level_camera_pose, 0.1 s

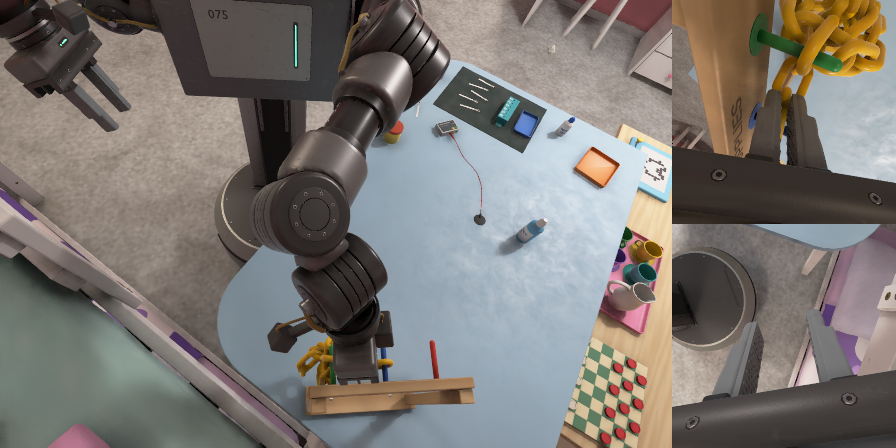R -299 432 396, 38 91 -14, -9 -12 -99, 36. L 91 532 54, 27 92 -28, 3 28 96, 7. Base. Camera 793, 8 89 46, 100 -9 0
R425608349538591486491488401036 L523633264527592472503528596007 B500500500

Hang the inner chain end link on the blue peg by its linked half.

L523633264527592472503528596020
